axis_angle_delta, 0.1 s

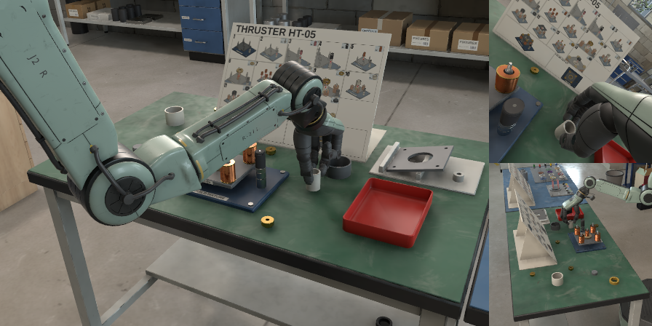R 641 -26 47, 0 0 -100, 97 26 0, 22, tips 20 35 148, 31 76 150, 8 76 150, -13 49 72. Base. Camera -88 -589 565, 61 64 -47, 71 -71 -5

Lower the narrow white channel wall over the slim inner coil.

position: -0.7 1.3 3.4; rotation: -0.34 0.89 0.30 0.1; gripper: 0.7; thumb: 0.1 1.0 -0.3; index: -0.1 -0.5 -0.1; middle: 0.0 -0.5 -0.1; ring: 0.0 0.1 -0.3
base: 0.0 0.0 0.0
